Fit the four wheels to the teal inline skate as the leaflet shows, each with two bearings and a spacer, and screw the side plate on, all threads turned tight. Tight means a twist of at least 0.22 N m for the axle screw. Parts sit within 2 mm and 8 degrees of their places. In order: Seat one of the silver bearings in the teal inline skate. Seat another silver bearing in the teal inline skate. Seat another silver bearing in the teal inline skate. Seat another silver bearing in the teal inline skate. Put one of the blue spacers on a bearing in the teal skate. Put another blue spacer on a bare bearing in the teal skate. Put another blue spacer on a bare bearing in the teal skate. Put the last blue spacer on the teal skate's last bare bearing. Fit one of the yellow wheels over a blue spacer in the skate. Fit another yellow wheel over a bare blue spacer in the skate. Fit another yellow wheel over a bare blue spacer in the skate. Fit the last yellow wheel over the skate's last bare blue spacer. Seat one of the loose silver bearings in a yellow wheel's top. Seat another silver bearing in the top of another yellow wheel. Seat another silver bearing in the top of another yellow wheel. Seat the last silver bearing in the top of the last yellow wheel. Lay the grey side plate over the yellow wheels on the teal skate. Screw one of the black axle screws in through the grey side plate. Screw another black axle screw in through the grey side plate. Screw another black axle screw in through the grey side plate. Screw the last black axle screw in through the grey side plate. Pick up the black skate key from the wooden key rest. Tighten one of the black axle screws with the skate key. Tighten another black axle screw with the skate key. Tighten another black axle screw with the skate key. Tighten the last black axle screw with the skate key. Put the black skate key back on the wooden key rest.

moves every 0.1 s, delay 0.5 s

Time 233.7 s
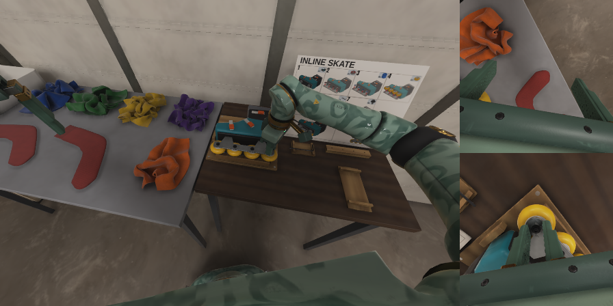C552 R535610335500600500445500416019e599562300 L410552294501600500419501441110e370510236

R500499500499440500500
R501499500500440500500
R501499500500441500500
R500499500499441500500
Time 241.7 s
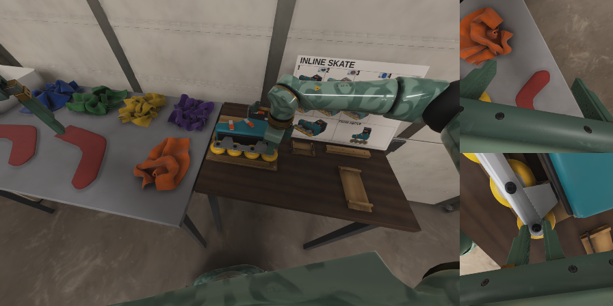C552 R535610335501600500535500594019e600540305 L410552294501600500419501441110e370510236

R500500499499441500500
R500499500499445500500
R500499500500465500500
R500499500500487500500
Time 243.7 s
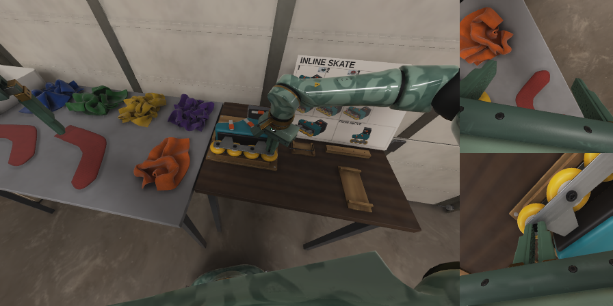C552 R535610335501600500435500576006e599534306 L410552294501600500419501441110e370510236

R500500500501559500500
R500500500501559500500
R500500500501560500500
R500500499501559500500
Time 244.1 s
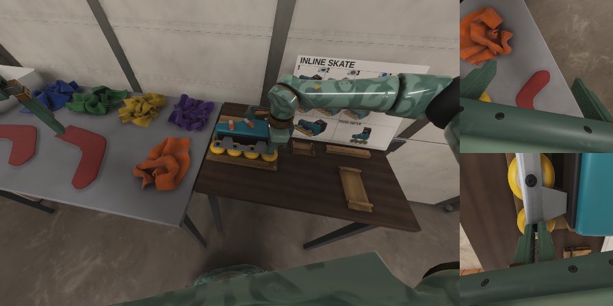C552 R535610335500600499516500599006e600538305 L410552294501600500419501441110e370510236

R500500499501559500500
R500500499501560500500
R500501499501560500500
R500501499501560500500
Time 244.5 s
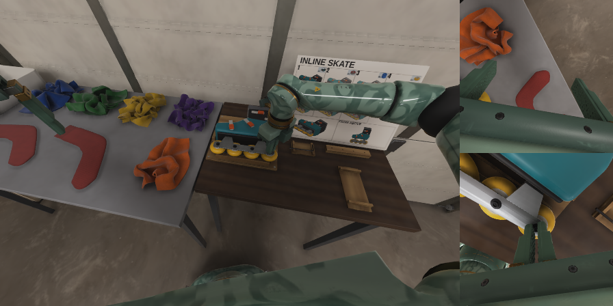C552 R535610335501600499586500551006e600543305 L410552294501600500419501441110e370510236

R500501499500559500500
R500501499500559501500
R500501499501559500500
R500501499501560500500
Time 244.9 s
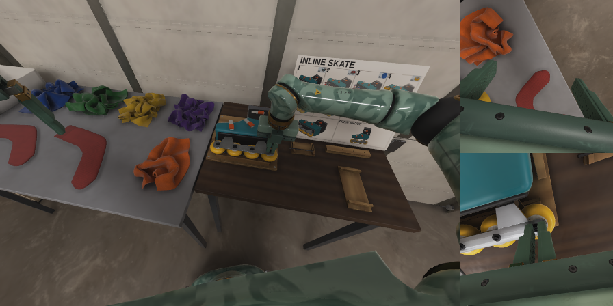C552 R535610335500600500594500467006e601548304 L410552294501600500419501441110e370510236

R500501499500560500500
R500501499500559501500
R499501499501556501500
R499501499500535500500
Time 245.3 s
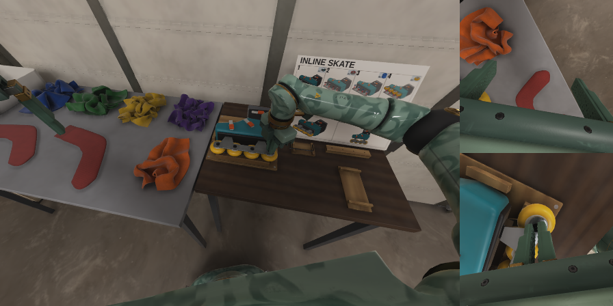C552 R535610335500600500536500407006e601554302 L410552294501600500419501441110e370510236

R499501499500513500500
hold
hold
R500501499500499500513
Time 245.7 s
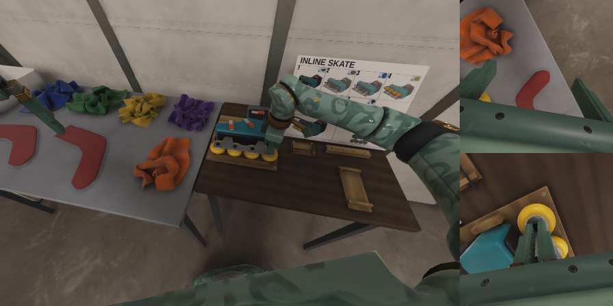C552 R536610335500600500451500413006e600560301 L410552294501600500419501441110e370510236

hold
hold
hold
R500499500500495500500
